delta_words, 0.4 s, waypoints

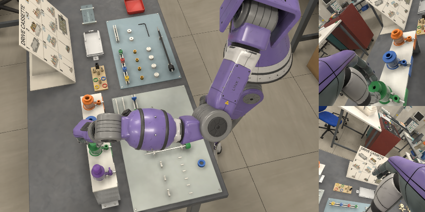R -59 661 953, 0 100 0, -99 0 11, 96, tips 15 -12 123, 21 106 124, 4 106 125, -13 107 122. L -211 959 528, 0 100 -1, 85 0 -52, 21, tips 15 -28 124, 24 -64 125, 6 -63 125, -10 -41 59. Base. Camera 1141, 0 82 57, 100 0 0

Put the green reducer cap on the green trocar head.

R right 0 L left 1 down 6 away 1 tipaway 0 close 15t501494499i500502499m500502499r500499499 B500500500
